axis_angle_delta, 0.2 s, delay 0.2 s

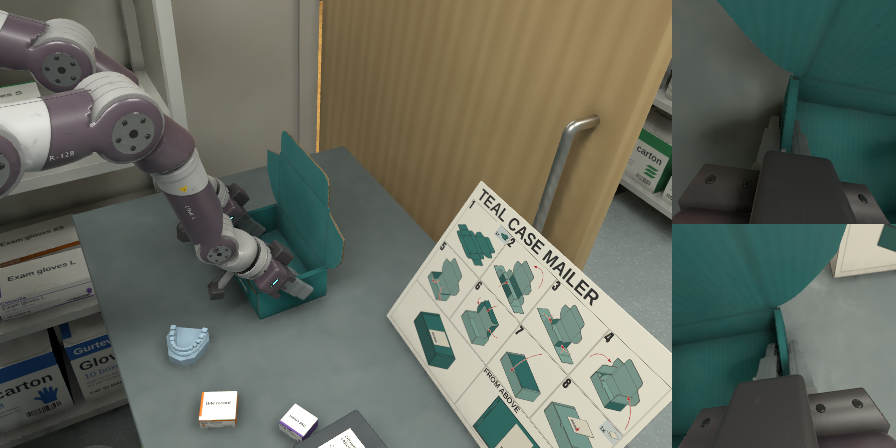R 594 -106 43, 65 -1 -76, 3 -100 4, 16. L 588 103 24, 61 3 -79, 2 -100 -2, 13. Base. Camera 266 -808 846, 38 67 -64, 89 -46 4

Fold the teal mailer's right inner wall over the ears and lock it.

right position: 0.1 0.1 -0.6; rotation: -0.86 0.48 -0.19 0.6; gripper: 1.3
left position: -0.1 0.0 -1.1; rotation: 0.88 -0.46 -0.15 1.0; gripper: 0.5
base: 0.0 0.0 0.0
